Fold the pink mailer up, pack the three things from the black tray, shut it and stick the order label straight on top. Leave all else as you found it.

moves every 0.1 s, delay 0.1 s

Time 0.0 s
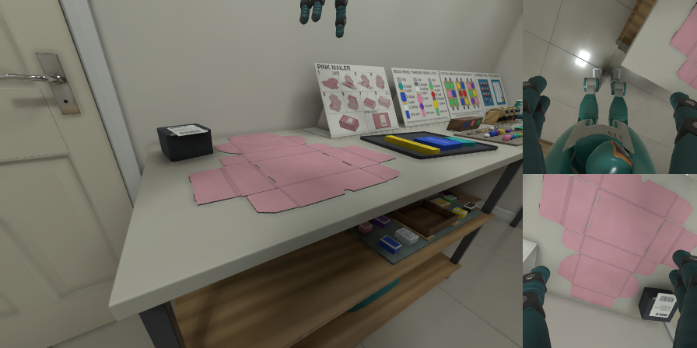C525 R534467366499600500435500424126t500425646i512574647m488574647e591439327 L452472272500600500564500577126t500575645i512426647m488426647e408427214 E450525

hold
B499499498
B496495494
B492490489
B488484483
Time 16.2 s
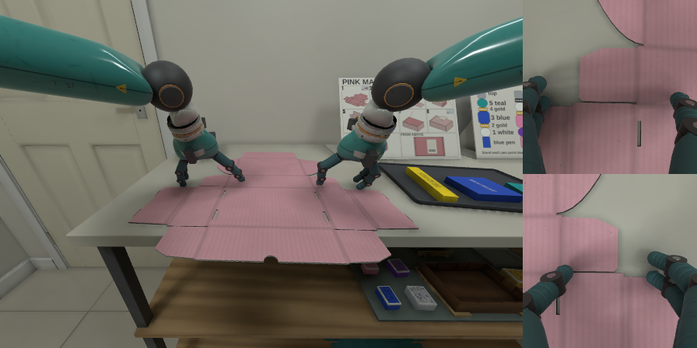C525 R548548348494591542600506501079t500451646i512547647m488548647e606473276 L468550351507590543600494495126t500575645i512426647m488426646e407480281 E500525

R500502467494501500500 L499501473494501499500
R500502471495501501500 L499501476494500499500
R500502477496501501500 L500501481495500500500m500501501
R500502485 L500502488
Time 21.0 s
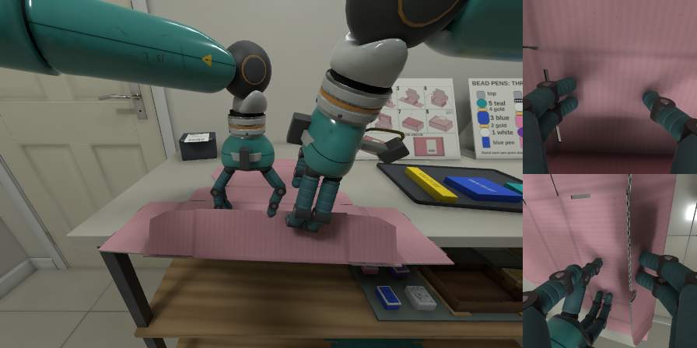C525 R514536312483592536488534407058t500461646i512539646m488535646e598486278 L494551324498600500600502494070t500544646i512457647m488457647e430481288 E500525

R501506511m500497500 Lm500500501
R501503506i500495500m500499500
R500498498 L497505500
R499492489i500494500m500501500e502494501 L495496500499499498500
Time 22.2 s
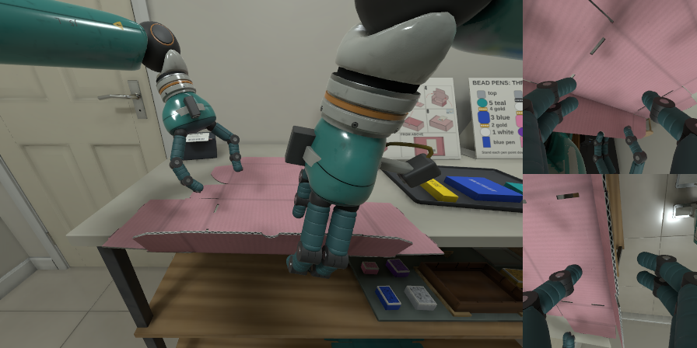C525 R512540293484598507493505400059t500461646i512538646m488538647e595488279 L475533329547584474568484572069t500544646i512457647m488457647e408482281 E500525

R491519496466495499500 L465492512477466487500
R495516498483497500500 L465493512476466487500
R500514499 L467495514476466487500
R501511498499500500500 L470497519475466486500
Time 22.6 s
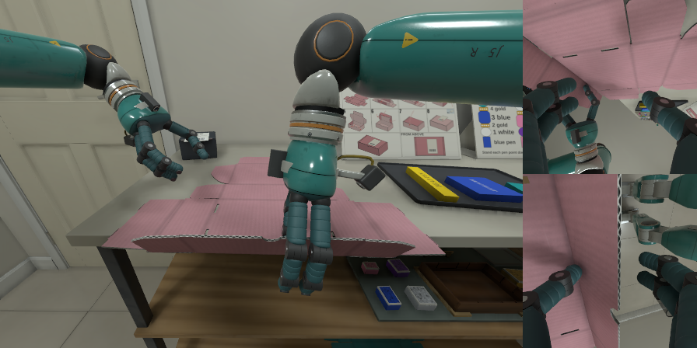C525 R509547291485596475499474403060t500461646i512538646m488538647e588493280 L459529336578561483514510598069t500544646i512457647m488457647e398487274 E500525

R500508499 L476501524475466486500
R500507500 L481505529475467486500
R500505500 L486508531475467485500
R500504500t500500499 L492509532475467484500
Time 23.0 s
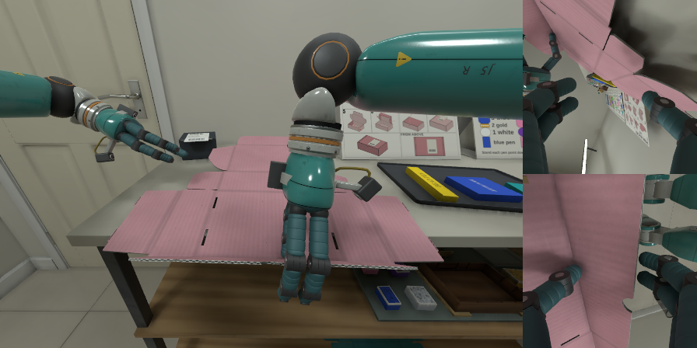C525 R509549291485596475498474403060t500461646i512538646m488538647e588494280 L453530347591542503477543587069t500544646i512457647m488457647e398493272 E500525

L497511532474467484500
L501513532474468483500
Rt500499500 L506513531475468482500
L509515531475468481500
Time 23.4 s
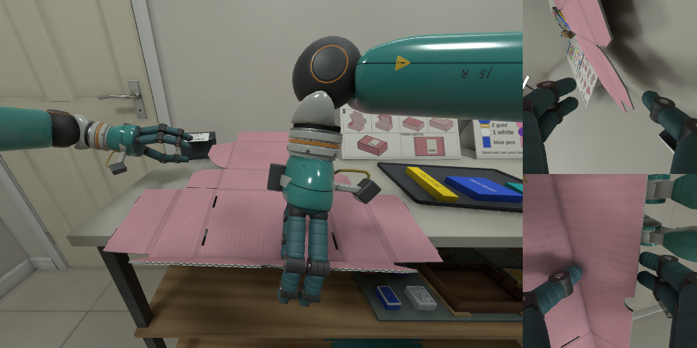C525 R509550291485596475498474403059t500462645i512538646m488538647e588494280 L453535362590526535459579546069t500544646i512457647m488457647e400501269 E500525

L511513527478471481500
R501501500t500499501 L510511522483477484500
L508507515489484489500
Rt500498501
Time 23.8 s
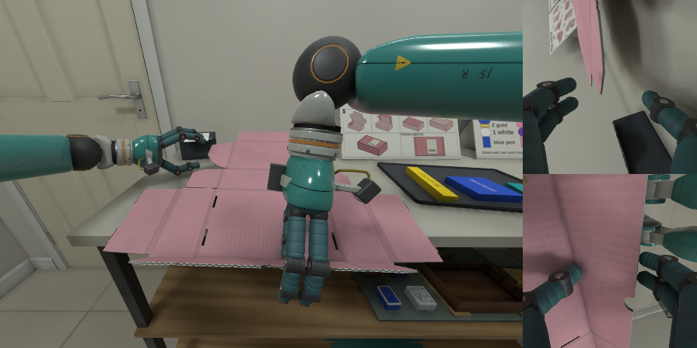C525 R509550291485596475498474403059t500462645i512538646m488538647e588494280 L456539373578518560471595509069t500544646i512457647m488457647e402507267 E500525

L501501501499498500500
R500501500
hold
L503500500t500492500i500508500m500508500
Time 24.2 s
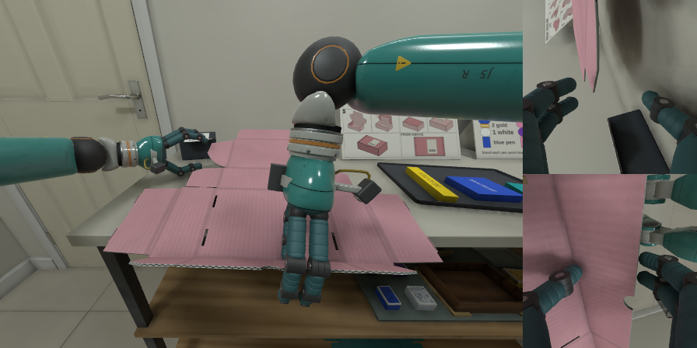C525 R509550291485596475498474403059t500461646i512538646m488538647e588494280 L456539373577519561471595508069t500544646i512457647m488457647e402507267 E500525

L507499502t500488500i500512500m500512500
L512498503t500488500i500512500m500512500
L515498503501501501500t500489500i500512500m500511500
L517499501501502501500t500494499i500504499m500505499
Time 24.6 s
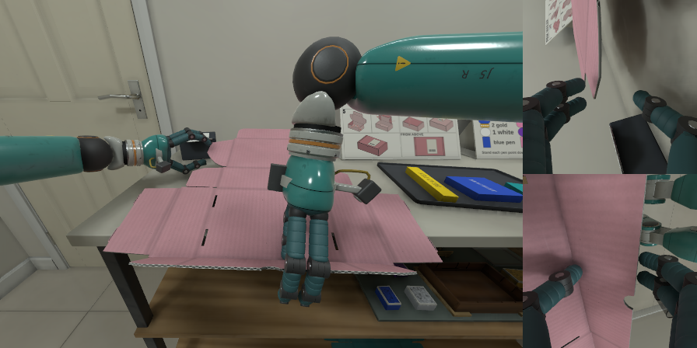C525 R509550291485596475498474403059t500461646i512538646m488538647e588494280 L462538374578519560470595510042t500530646i512470647m488471647e403507268 E500525

Rt500498500 L518500500500502501500t500497500i500503500m500503500
L518500500t500495499i500504499m500504499
Rt500497500 L518500500500502500500t500488497i500509498m500509498
L516500500500502500500t500498500i500501500m500502500
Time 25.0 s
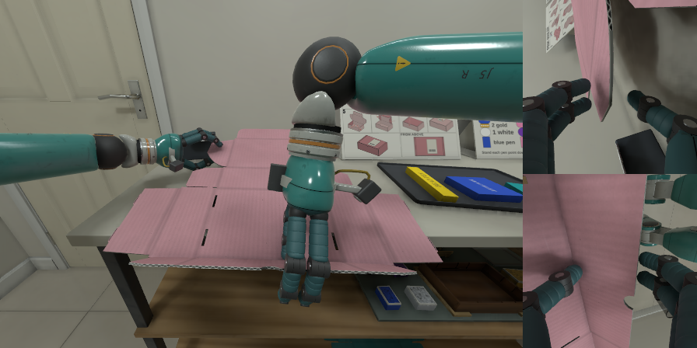C525 R509550291485596475498474403059t500461645i512538646m488538647e588494280 L469538374579519558470595510033t500524645i512474646m488475646e407507270 E500525

L513500500500502501500t500503501i500500501m500499501
L509500499
Li500499501
Rt500497501
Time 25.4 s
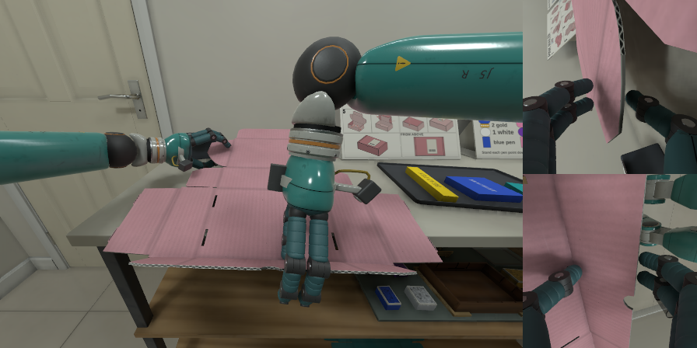C525 R509550291485596475498474403060t500461645i512538646m488538647e588494280 L473538374580520557469594511035t500527646i512474647m488474647e408507271 E500525

hold
hold
hold
R500488501501499499500t500490500i500507500m500507500 Lt500495500i500505500m500505500
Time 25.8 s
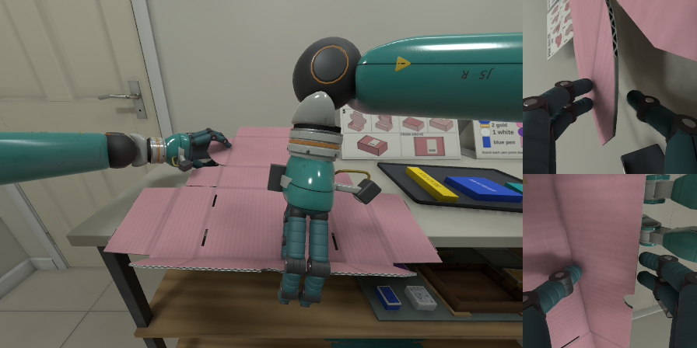C525 R510549291485596475498474403061t500460646i512538646m488538647e588494280 L472538373580520557469594511036t500527646i512474647m488474647e408507271 E500525

R501475501502496499500t500479499i500515500m500516500 L500500500501500500500
R502463503504490497500t500478499i500522500m500523500 L500499499502501500500t500495500i500505500m500506500
R504459503506483494500t500476499i500526500m500522500 L500500498502501500500t500501500i500506500m500506500
R505463505508477491500t500487500m500520499 Li500505500m500506500
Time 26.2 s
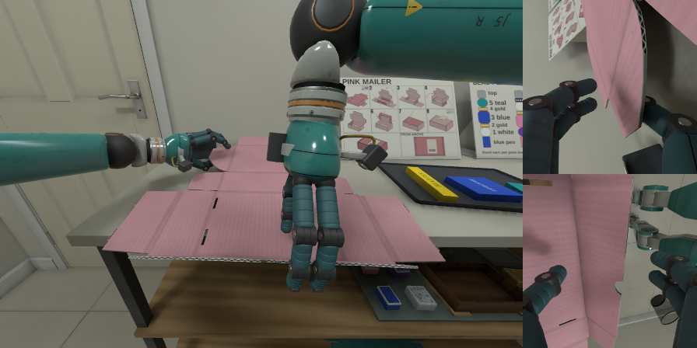C525 R511534293496598481515482403111t500434646i512563647m488561647e586485283 L472538373581519556469594513026t500524646i512480647m488481647e408507270 E500525

R507474508509472490500t500493500i500512499e484464512 L500500499501500499500t500503500i500506500m500506500
R512488523507468490500t500496500e487466509 L500499499502500499500i500506500m500506500
R517499539504466491500t500496500i500502500e488478506 L500500499502500500500i500506500m500506500
R517509543504467491500t500498500 L500500499502501500500i500506500m500506500
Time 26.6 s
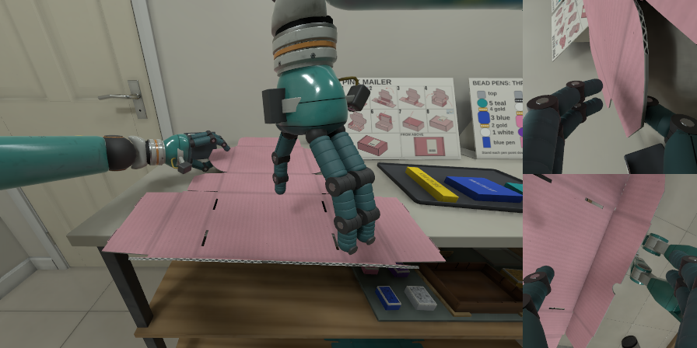C525 R517530305516599494557486419126t500427646i512571646m488570647e581472287 L473538373581517557470594516022t500526646i512487647m488488647e408509270 E500525

R514516539506469491500 Li500506500m500506500
R508522524506479493500t500501500 L500499499502500500500i500506500m500506500
R503527510504490495500 L500499498502500500500i500506500m500506500
R501527503 L500500498502501500500t500497499i500502499m500502499
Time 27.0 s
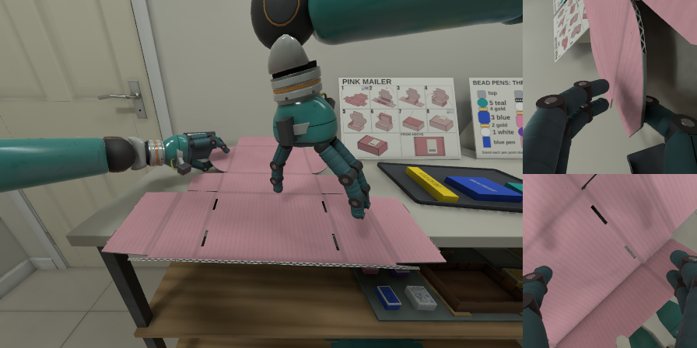C525 R520538314525597505574484435125t500428646i512571647m488570646e577473288 L473538372581515557470594518016t500526646i512493647m488493647e408509269 E500525

R500524501 L500499499t500493498i500503498m500503498
R500521500501500500500 L500500499501500500500t500488496i500505496m500505496
R500518499 L500499499502500500500t500487496i500507496m500507496
R500516499 L500497498504501500500t500490497
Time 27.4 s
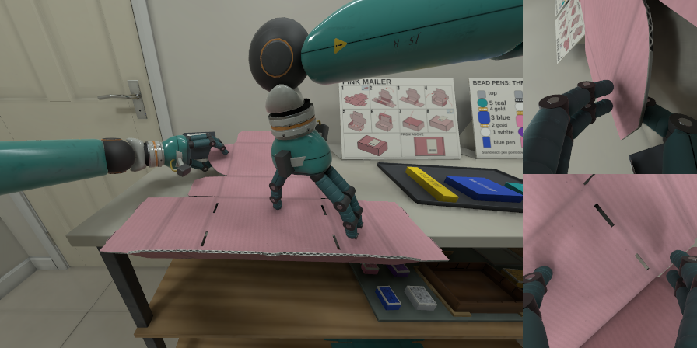C525 R520547314525597507574486435126t500428645i512571647m488570646e576478288 L472538371582514556470593521002t500517643i512499643m488499644e408510269 E500525

R500515498 L500494497506502500500t500492498i500505499m500505499
R501513498 L499489495512503500500
L499485491518505500500t500492498
L499480486525507500500t500491497i500503499m500506498
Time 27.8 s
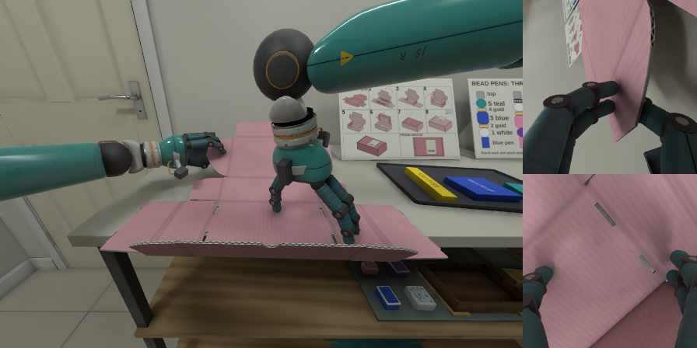C525 R520548315522597510575489434125t500429645i512571647m488570646e578479287 L472533369584505554471588538000t500517644i512501644m488500644e408513267 E500525

R500511499 L499476481530509501500i500504499
L499476476535511502500t500491497m500506498
L499477472538512503500i500505498
L499479469539513504500t500490497i500506497
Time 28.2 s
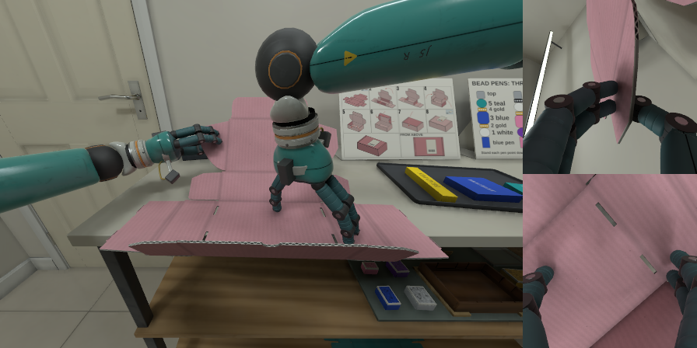C525 R520548315522597510575490434124t500429646i512571647m488570646e578479287 L472523358591484537478557579000t500517644i512501644m488501644e409517264 E500525

Rt500498500 L499483469536512505500
L499490481522508504500
L500496494508504502500i500507496
Li500508496
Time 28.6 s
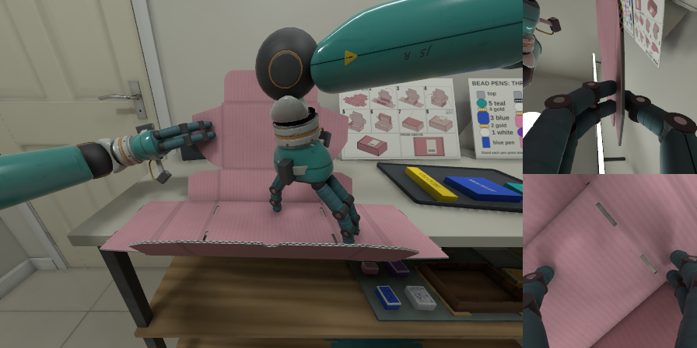C525 R520548315522597510575490434124t500430646i512571647m488570646e578479287 L471518348596479519486525596000t500516644i512500645m488502644e409517264 E500525

Rt500497499
R501511498t500495499i500502500m500502500 L501498499502501500500
R502511497t500494499 L501496485513504503500
R502509495495499496500i500501500 L500494471523506505500
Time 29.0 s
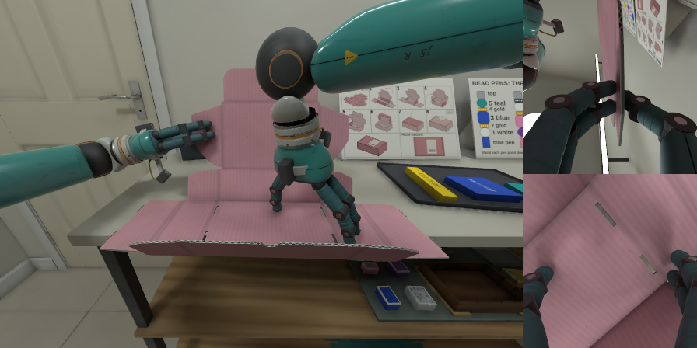C525 R521548314522597510575490434126t500427646i512573647m488572646e578479287 L471517344597480513489512599000t500516644i512500645m488502644e408517264 E500525

R502501495t500495499 L500495471523506506500
R505491494 L501498478517505505500
R521485492496500496500 L501499486511504504500i500509495m500503499
R539485488497502498500t500501500 L500501490508503503500
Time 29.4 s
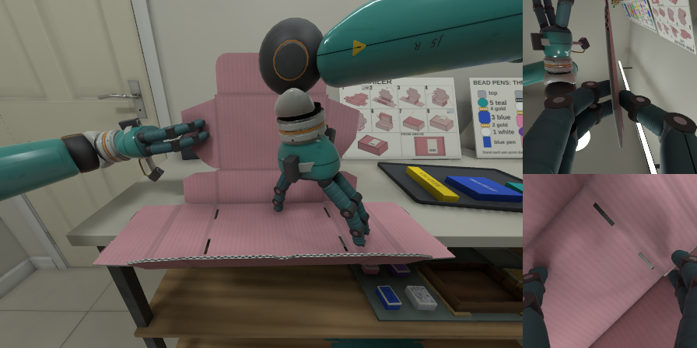C525 R525544312524597507575486435126t500423645i512572647m488572646e582476286 L471516335599483503495491599000t500516644i512497646m488503644e404517260 E500525

R554492486497507501500t500503501 L500502492507502502500i500515492m500500501
R560497486497514503500t500503501 L500503491507502502500
R556500486495524505500 L500503490508502501500
R548501487496533508500 L499503489510502501500t500492497i500514492m500504497
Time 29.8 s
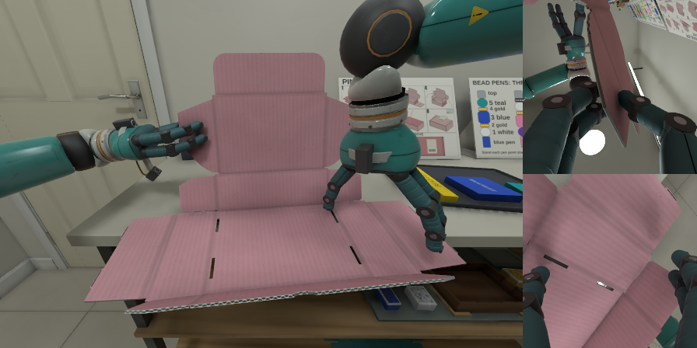C525 R551542305518598496555486418126t500426646i512572647m488572646e604473277 L471516330599485498499478598000t500516644i512496647m488503645e402518259 E500525

R540504484502538512500 L499505486512503501500
R532507481511538513500 L499506483514503501500
R519511479518534511500 L499508480515502501500i500516491m500502499
R506511482520527507500 L499510479516501501500
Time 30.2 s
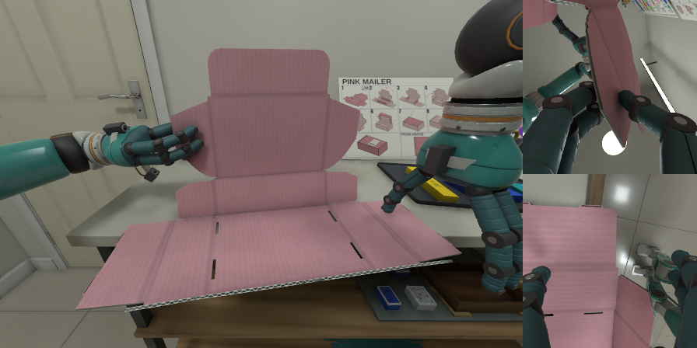C525 R562545299502600506511506401126t500426646i512572647m488572646e624472258 L471517324599487492502461592000t500517644i512496646m488504643e401520255 E500525

R499507489513516504500 L498512479518500500500
L499516478518500500500
L499521477518500500500t500490497m500501500
L498524477518500500500
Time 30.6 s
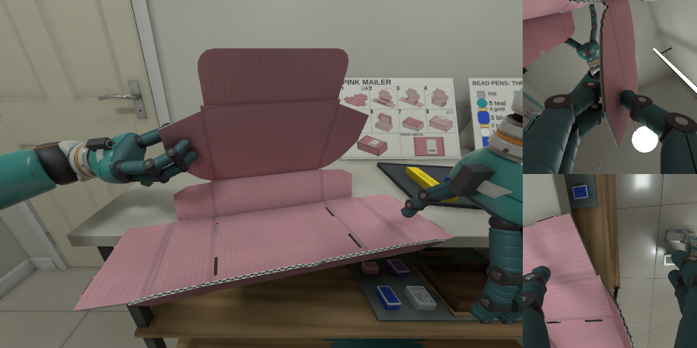C525 R562547296500598517497517402126t500426646i512572647m488572646e627473254 L471523313599489488502435576000t500519645i512502644m488502645e399524248 E500525

L498525477519500500500t500488496i500509494
L498525480519500500500m500504498
L499522484516500500500i500506496m500506497
L499519488513500500500
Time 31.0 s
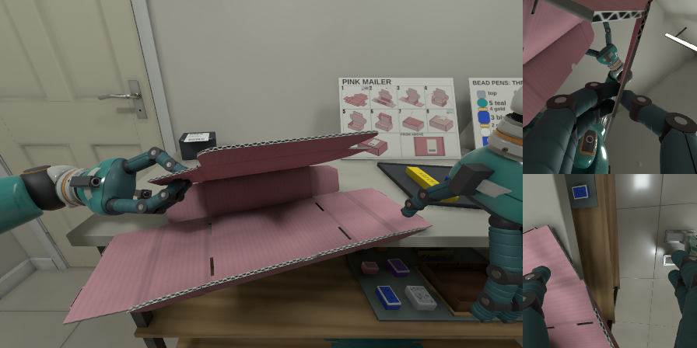C525 R562546296500598517497517402126t500426646i512572647m488572646e627473254 L470532305599491486501418557000t500518645i512504642m488499646e399529241 E500525

L499515492509500500500i500504498m500509496
L499512495506500501500
Li500502499m500510495
L499503500499500500500
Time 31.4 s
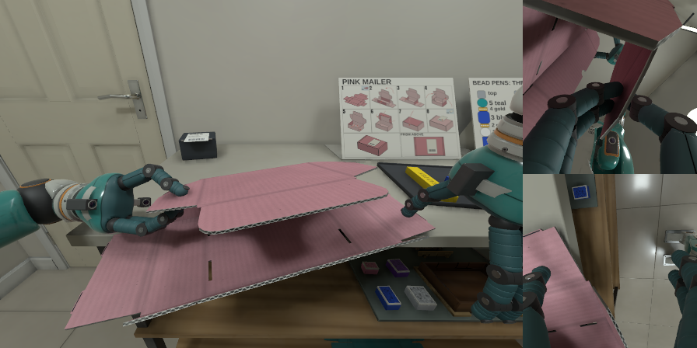C525 R562546296500598517497517402126t500426646i512572647m488572646e627473254 L470535304599493485501413549000t500519645i512505642m488499646e400530240 E500525

L500496504493500500500
L500488509487500501500t500488495i500501500
L500481516481500501500
L500477523476500501500
